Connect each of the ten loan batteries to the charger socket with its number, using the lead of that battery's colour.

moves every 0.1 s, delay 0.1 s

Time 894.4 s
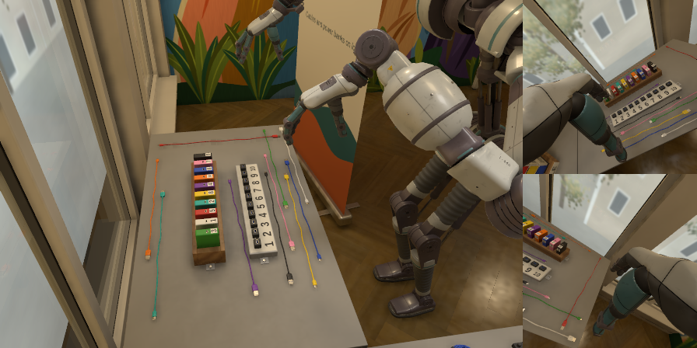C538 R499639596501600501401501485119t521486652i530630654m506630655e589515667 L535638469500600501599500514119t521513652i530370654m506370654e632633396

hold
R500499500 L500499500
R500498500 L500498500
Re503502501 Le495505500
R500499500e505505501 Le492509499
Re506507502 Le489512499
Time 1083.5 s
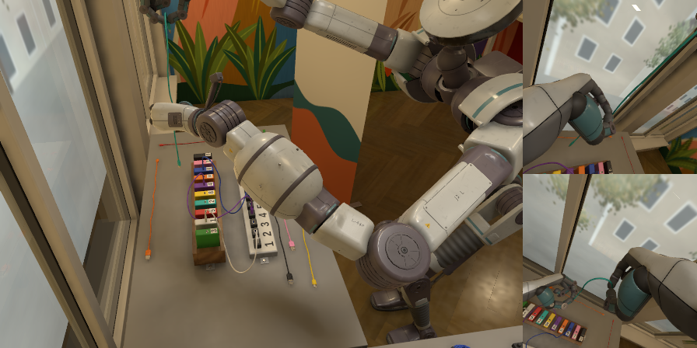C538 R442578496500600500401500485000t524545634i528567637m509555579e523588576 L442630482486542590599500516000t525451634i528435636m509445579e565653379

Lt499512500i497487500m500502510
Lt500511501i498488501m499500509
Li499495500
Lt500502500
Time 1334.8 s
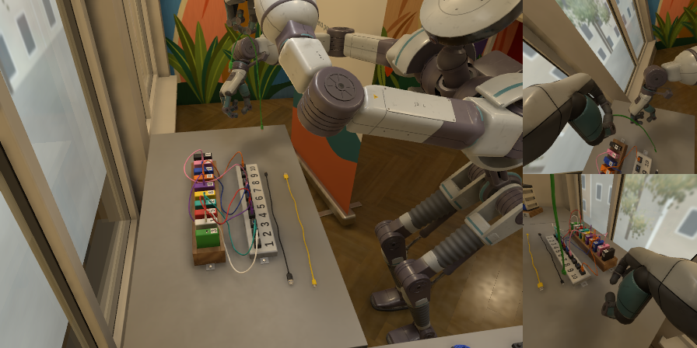C538 R480686574524592470428496431010t524537633i526579635m508555592e581648666 L485603554500600500581501441000t524451634i528435636m509445579e536600439

hold
hold
hold
hold
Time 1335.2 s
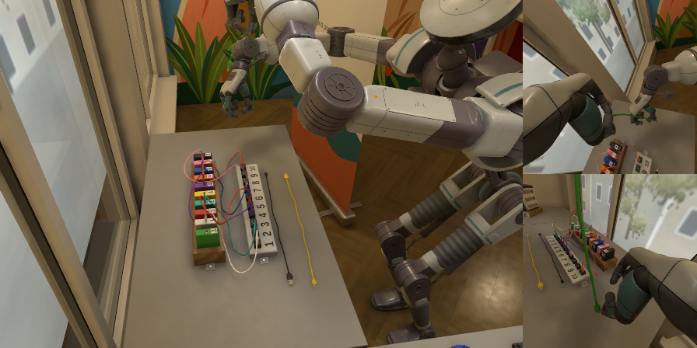C538 R480686574524592470428496431010t524537633i526579635m508555592e581648666 L485603554500600500581501441000t524451634i528435636m509445579e536600439

hold
hold
hold
hold
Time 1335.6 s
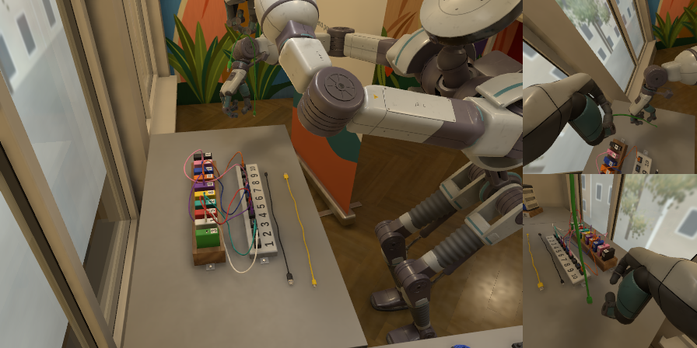C538 R480686574524592470428496431010t524537633i526579635m508555592e581648666 L485603554500600500581501441000t524451634i528435636m509445579e536600439

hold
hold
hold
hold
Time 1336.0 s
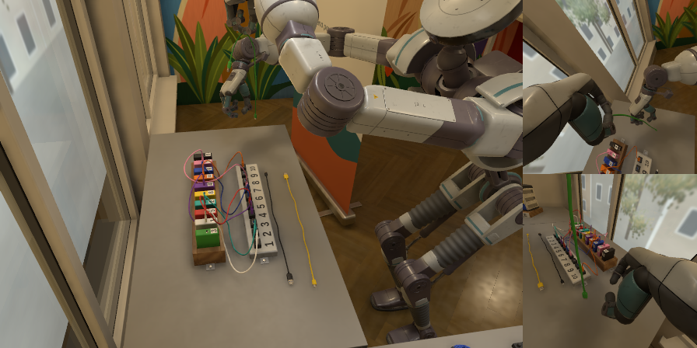C538 R480686574524592470428496431010t524537633i526579635m508555592e581648666 L485603554500600500581501441000t524451634i528435636m509445579e536600439

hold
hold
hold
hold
